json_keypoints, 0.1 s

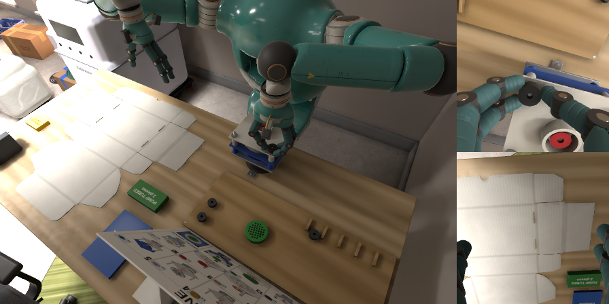R 439 -220 957, 0 0 -100, 0 100 0, 126, tips 0 -75 146, 12 74 147, -12 74 147. L 472 203 889, 0 0 -100, 22 -97 0, 16, tips 0 16 146, 12 -17 146, -12 -18 146. Base. Camera 882 392 1406, -51 -40 -77, -55 83 -7
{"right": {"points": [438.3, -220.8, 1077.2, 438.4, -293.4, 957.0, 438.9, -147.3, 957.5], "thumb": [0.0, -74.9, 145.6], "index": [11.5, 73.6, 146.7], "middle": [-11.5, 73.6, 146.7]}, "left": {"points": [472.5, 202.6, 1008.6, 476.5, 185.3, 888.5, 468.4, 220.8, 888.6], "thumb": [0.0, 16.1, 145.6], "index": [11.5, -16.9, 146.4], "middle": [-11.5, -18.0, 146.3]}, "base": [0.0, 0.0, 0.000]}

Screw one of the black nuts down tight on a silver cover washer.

{"right": {"points": [438.3, -220.7, 1077.3, 438.3, -293.3, 957.0, 438.8, -147.2, 957.6]}, "left": {"points": [471.5, 202.1, 1008.6, 471.8, 192.4, 888.5, 471.4, 212.7, 888.6], "thumb": [0.0, 1.9, 139.0], "index": [11.5, -5.8, 142.6], "middle": [-11.5, -7.2, 142.7]}}
